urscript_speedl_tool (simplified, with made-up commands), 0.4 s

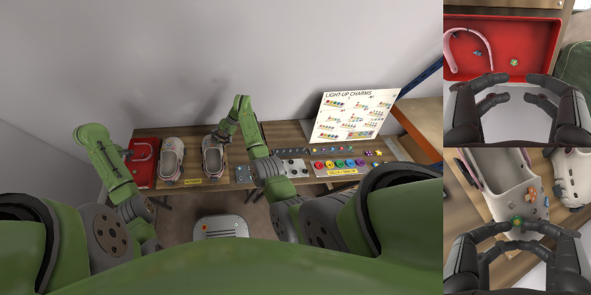R -17 686 443, -42 89 -15, -87 -35 35, 15, tips 18 -14 130, 18 16 130, -18 6 130, -18 -6 130. L -474 661 282, -14 99 -1, 8 0 -100, 23, tips 18 20 131, 18 -20 131, -18 -19 130, -18 19 130. Base. Head -5 60. Camera 774, 0 87 50, 100 0 0

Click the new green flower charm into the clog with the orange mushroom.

right: speedl(in_tool([0.002, -0.001, 0.018, 0.00, 0.00, 0.00]), a=5)
right: rq_move(255)
right: set_thumb([0.000, 0.000, 0.000])
right: set_index([0.000, 0.000, 0.000])
right: set_middle([0.000, -0.002, 0.000])
right: set_ring([0.000, 0.000, 0.000])
left: speedl(in_tool([0.001, 0.000, -0.001, 0.00, 0.00, 0.00]), a=5)
left: rq_move(209)
left: set_thumb([0.000, 0.000, 0.000])
left: set_index([0.000, 0.000, 0.000])
left: set_middle([0.000, 0.000, 0.000])
left: set_ring([0.000, 0.000, 0.000])
set_base([0.000, 0.000, 0.000])
set_head([0.00, 0.00])
